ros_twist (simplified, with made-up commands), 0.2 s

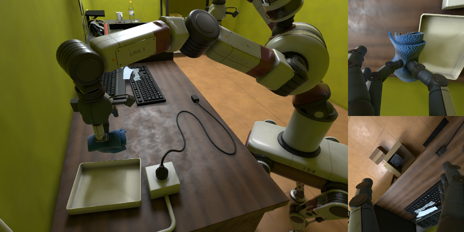R 546 0 256, 0 0 -100, 0 100 0, 126, tips 0 -75 145, 23 74 147, 0 74 147, -23 74 147. L 625 670 129, 12 -17 -98, -57 80 -20, 4, tips 0 11 144, 23 -78 145, 0 -11 146, -23 -78 145. Camera 254 961 504, 37 -72 -58, -88 -47 2

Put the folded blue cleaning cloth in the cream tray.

right_twist: {linear: {x: 0.000, y: 0.000, z: 0.000}, angular: {x: 0.00, y: 0.00, z: 0.00}}
right_gripper: {position: 0.126}
right_thumb: {thumb_x: 0.000, thumb_y: 0.000, thumb_z: 0.000}
right_index: {index_x: 0.000, index_y: 0.000, index_z: 0.000}
right_middle: {middle_x: 0.000, middle_y: 0.000, middle_z: 0.000}
right_ring: {ring_x: 0.000, ring_y: 0.000, ring_z: 0.000}
left_twist: {linear: {x: -0.038, y: 0.038, z: -0.061}, angular: {x: 0.01, y: -0.02, z: -0.02}}
left_gripper: {position: 0.000}
left_thumb: {thumb_x: 0.000, thumb_y: 0.000, thumb_z: 0.000}
left_index: {index_x: 0.000, index_y: 0.000, index_z: 0.000}
left_middle: {middle_x: 0.000, middle_y: 0.000, middle_z: 0.000}
left_ring: {ring_x: 0.000, ring_y: 0.000, ring_z: 0.000}
